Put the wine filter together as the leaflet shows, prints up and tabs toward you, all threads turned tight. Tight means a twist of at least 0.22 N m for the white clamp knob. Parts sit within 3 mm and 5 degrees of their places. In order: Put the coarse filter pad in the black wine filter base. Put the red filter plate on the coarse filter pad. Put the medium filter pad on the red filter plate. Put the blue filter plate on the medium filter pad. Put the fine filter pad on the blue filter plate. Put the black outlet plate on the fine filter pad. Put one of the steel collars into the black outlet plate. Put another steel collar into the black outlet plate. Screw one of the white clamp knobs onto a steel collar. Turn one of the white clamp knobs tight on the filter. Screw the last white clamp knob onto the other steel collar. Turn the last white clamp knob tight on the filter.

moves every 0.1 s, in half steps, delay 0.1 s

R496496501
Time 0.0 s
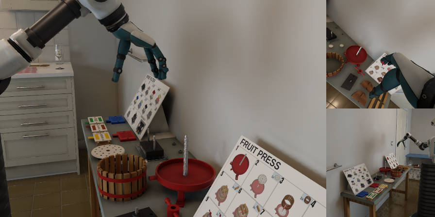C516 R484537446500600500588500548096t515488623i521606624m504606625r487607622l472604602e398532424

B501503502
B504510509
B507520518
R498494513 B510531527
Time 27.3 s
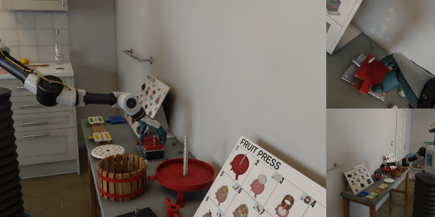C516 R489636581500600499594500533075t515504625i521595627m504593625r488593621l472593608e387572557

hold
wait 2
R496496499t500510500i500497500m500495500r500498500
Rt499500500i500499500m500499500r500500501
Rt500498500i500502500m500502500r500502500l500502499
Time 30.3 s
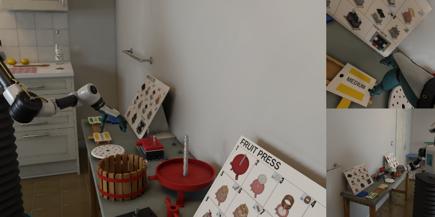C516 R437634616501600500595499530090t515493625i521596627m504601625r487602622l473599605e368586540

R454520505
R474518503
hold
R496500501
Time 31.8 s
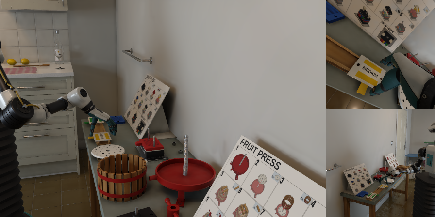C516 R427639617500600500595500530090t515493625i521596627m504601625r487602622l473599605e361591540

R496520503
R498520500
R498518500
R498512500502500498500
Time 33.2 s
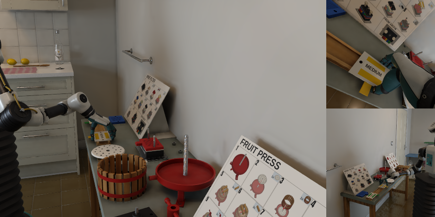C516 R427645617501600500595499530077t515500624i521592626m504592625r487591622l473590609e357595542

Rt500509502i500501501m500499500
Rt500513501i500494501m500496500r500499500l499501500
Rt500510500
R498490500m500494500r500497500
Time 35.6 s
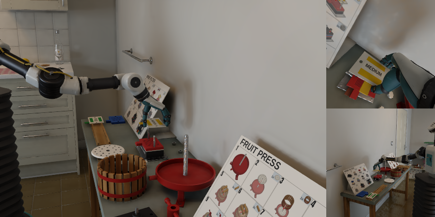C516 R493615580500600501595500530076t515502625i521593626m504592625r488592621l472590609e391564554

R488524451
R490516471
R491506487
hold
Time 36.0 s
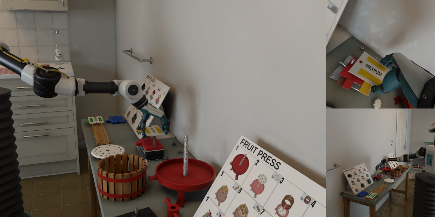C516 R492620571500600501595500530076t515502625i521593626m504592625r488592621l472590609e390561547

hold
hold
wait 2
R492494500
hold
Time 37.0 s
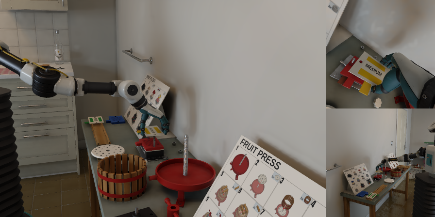C516 R491620571500600501595500530076t515502625i521593626m504592625r488592621l472590609e389560545

R492498520501498496500
R487502537501496494500
R488506533501496496500
R493504514
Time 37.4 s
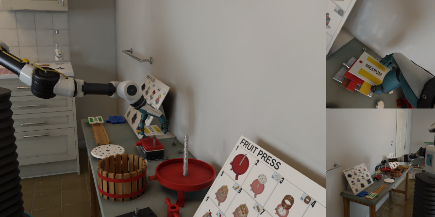C516 R490621576503600501595497532076t515502625i521593626m504592625r488592621l472590609e388562545

R496502501
R496502499
R494502499
R494502501
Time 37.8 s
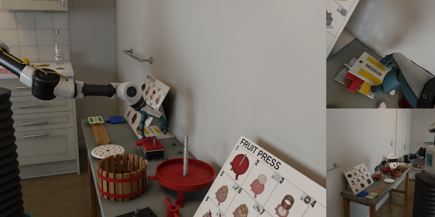C516 R490623576503600501595497532076t515502625i521593626m504592625r488592621l472590609e388563546

R496502501
R496504501
hold
hold
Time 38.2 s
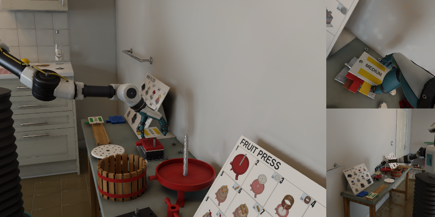C516 R490624577503600501595497532076t515502625i521593626m504592625r488592621l472590609e388565547

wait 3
R496496499
hold
R496494499
hold
hold
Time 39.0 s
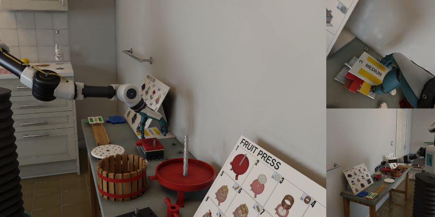C516 R490624576503600501595497532076t515502625i521593626m504592625r488592621l472590609e388564547

hold
R494504501t501513500i500497500m499494500r500497500
R494514501t501515500i500496500m499493500
R494526501t500516500i500495500
R496530501i500494500m500492499r501496500
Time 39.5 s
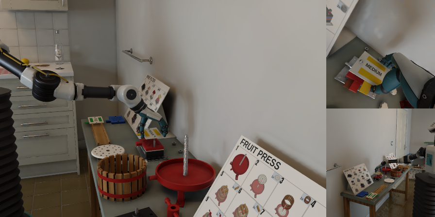C516 R490626576503600501595497532075t516503625i521593626m503592625r488592621l472590609e388566548

R496532501
R496528501
R496522499
R494516499
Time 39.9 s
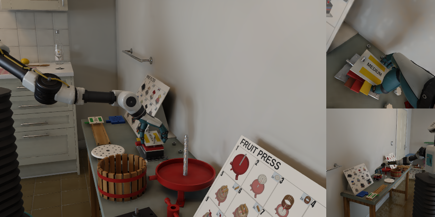C516 R490632576503600502595497532075t516502625i521592625m503592625r488591621l472590609e388570553

hold
hold
R496504499
Rt498515500m501492500r500497500
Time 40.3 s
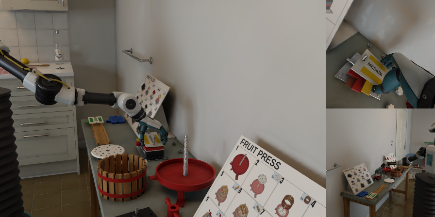C516 R490634576503600501595497532074t516503624i521592625m503592625r488591621l472590609e388570555

hold
Rt499508500i500498500m500496500r500498500
Rt501500500i499500500m499500500r500501500
Rt500498500i500502500m499502500r500503500l500502500
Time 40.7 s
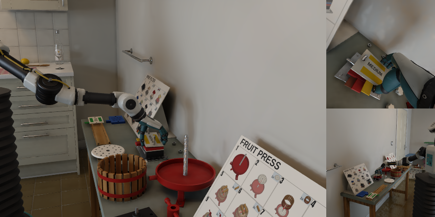C516 R490634576503600501595497532074t516503624i521592625m504592625r488590621l472590609e388570555

Rt500496500i500504500m500504500r500505500l500504499
Rt500490500i500510500m500510500r500511500l500512495
Rt499489499i500508500m501511500r500510500
Rt499493500m501507500
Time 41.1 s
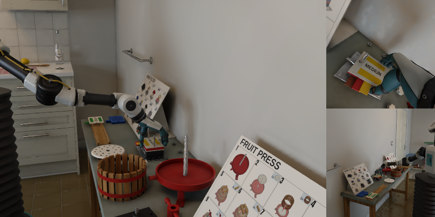C516 R490636576502600501595497532090t516495624i521601625m503599625r488599621l472598606e388571555

Rr499502500
hold
hold
Rt500502501r500499500l500499501
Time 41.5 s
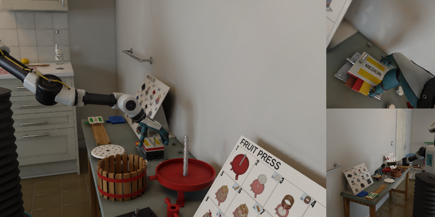C516 R490635576503600501595497532096t515491624i521602625m504604625r487603621l472602604e388571555

Rt500506502i500498501m500498500
R494490501t500501500i500499500m500499500
R495476503t500505501i500498500m500498500
R492458510t500509502i500497501m500498501
R482448530t500514503i500497501m500497501
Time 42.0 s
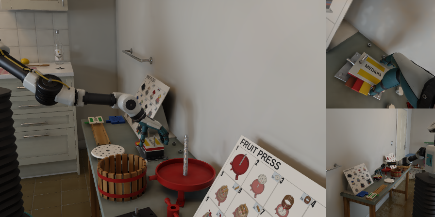C516 R490634577503600501595497532092t515494625i521598627m504602625r488602621l472601604e388570554

R468450553
R457458578m500498500
R450466594t500502500
R447472603
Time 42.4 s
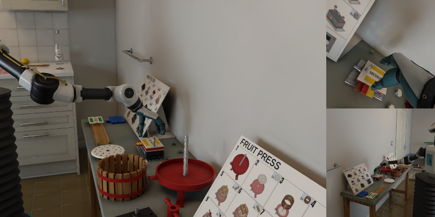C516 R486625586503600501595497532075t515507627i521595627m504599626r488602621l472601604e386568547

R448476604t500499500i500501500
R448484606500502502500t500485497i500506498m500503499
R447490609t500485497
R447498609
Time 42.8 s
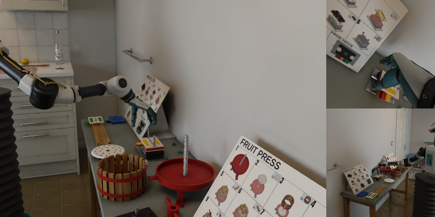C516 R474621610502600501595497531083t515501626i521596627m504600626r488602621l472601604e383578556

R446502607
R448506604
R448504604498500502500
R448504606
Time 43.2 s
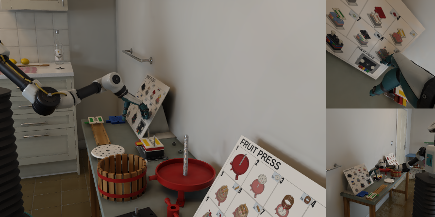C516 R464622631502600501595498531092t515493624i520597627m504602625r488602621l472601604e377589575

R446504607
R446506605
R446506605
R448508606500500500500
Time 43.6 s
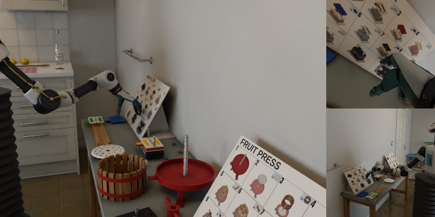C516 R455623650501600501595499531092t515492624i520597627m504602625r488602621l472601604e371593591

R450512604
R449522602
R449528600500500500500
R448532598
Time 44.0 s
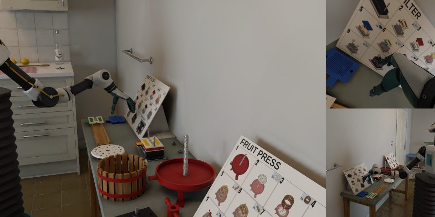C516 R445627672501600500595499531092t515492624i520597627m504602625r488602621l472601604e362592610

R450534596
R456534584500500500500
R463530571
R475528550
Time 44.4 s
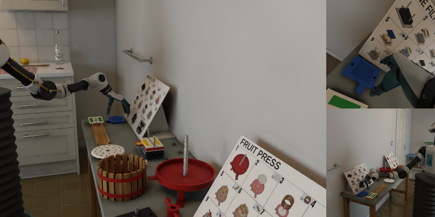C516 R436634691500600500595500531092t515492624i520597627m504602625r488602621l472601604e356586625

R482526530
R490516512
hold
hold
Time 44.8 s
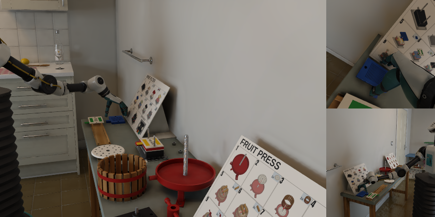C516 R432640699500600500595500531092t515492624i520597627m504602625r488602621l472601604e355581631

hold
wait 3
R500498498
hold
R500496498
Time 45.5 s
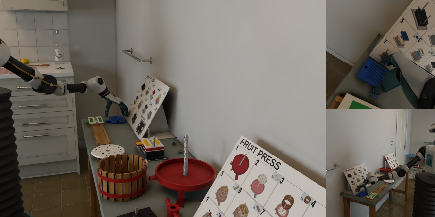C516 R432640698500600500595500531092t515492624i520597627m504602625r488602621l472601604e355581631

hold
hold
R498504500
R498512500
R498518500
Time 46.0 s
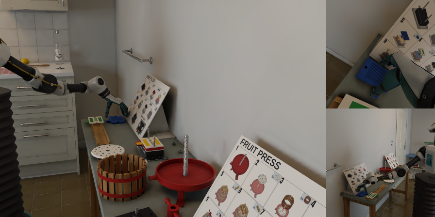C516 R432642699500600500595500531092t515492624i520597627m504602625r488602621l472601604e356580632

R498518498
R498516498500500500500
R498510498i501505498
R498504498i501506498
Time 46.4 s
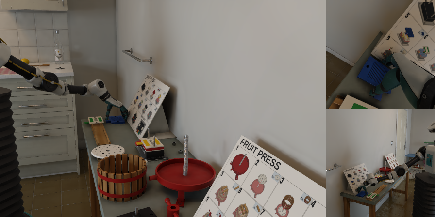C516 R433645699500600500595500531092t515492624i521597627m504601625r488602621l472601604e356578633

Ri501505498
Ri500504499
hold
hold
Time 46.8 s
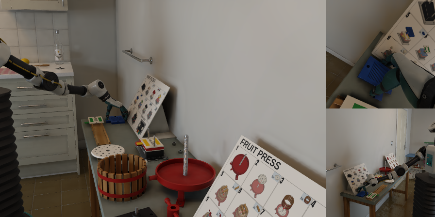C516 R433646699501600500595499531092t515492624i521599626m504601625r488602621l472601604e357578633

Rt500512500i500493499m500488500r500487500l500493503
hold
Rt500511500i500491499l500494503
Rt500499500i500503500m500499500r500499500l500496502
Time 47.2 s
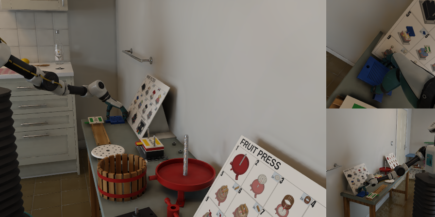C516 R433646699500600500595500531077t515500624i521593626m504592625r487592621l472595607e357578633

Rt500508501i500500501m500499500r500499500
Rt500519501i500494501m500496500r500498500
Rt500525500i500489501m500494500r500497500
Rm500493500r500496500
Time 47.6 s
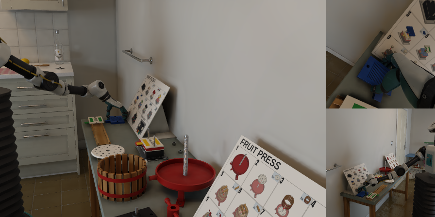C516 R433646699500600500595500531076t516502625i521593626m504593625r487592621l472592608e357578633

R498488498i500490500m500491499l500499500
R497476496t499522499
R503460487
R512450469m500492500r501495501
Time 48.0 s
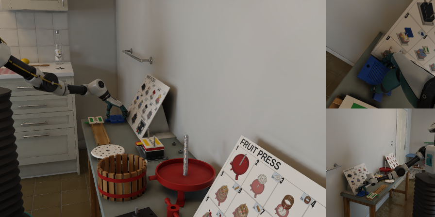C516 R433644698500600500595500531075t516502625i521592626m504592625r487592621l472590609e356579632

R522446447
R532446426
R539446412t498523499m501492500r500497500
R544446403
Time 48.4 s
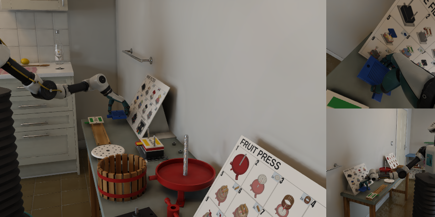C516 R439633685500600500595500531075t516502625i521592626m504592625r487592622l472591608e358588620

R543448399
R545452399
R544460397
R546466397
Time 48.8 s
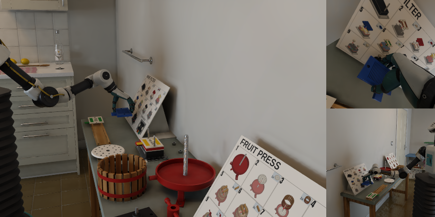C516 R448625667500600500595500531075t515503625i521592626m504592625r487592622l472591608e364592609

R546472395
R546474395500502500500
R548476392
R548474394
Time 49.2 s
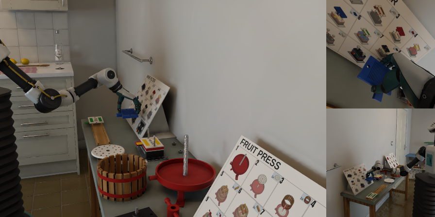C516 R459620643500600500595500530075t515503625i521592626m504592625r487592622l472591608e375591585

R548472392
R546474393
R546474395
R546476395
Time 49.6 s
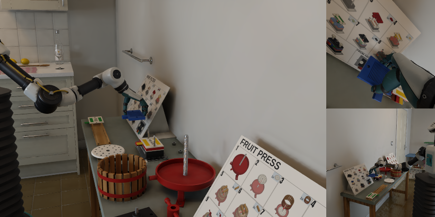C516 R467616624500600500595500530075t515503625i521592626m504592625r487592622l472591608e381584569

R548482392
R548490392t500522499i499490501r501496500
R547498390
R546502395
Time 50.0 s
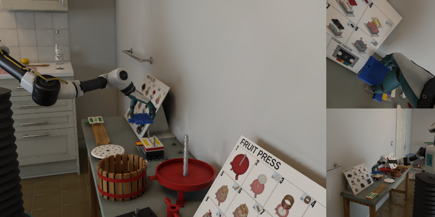C516 R478614603500600500595500530075t515503625i521593626m504592625r488592622l472591608e386570551

R541506402
R535506413
R528508429
R520510447
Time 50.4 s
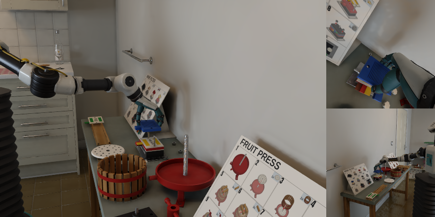C516 R487616582500600500595500530075t515503625i521592626m504592625r488592622l472591608e389560543

R510510467
hold
hold
hold
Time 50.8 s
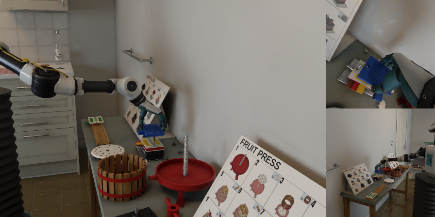C516 R489618578500600500595500530075t515503625i521592626m504592625r488592622l472591608e389561544

hold
hold
R494494501
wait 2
R494494499
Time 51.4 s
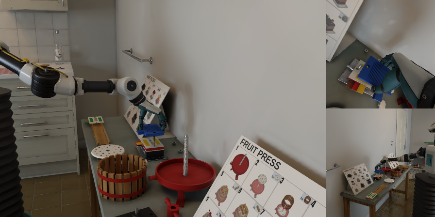C516 R489618578500600500595500530075t515503625i521592626m504592625r488592622l472591608e389561544

hold
Rt501522500
R494496509
R493498526498496500500
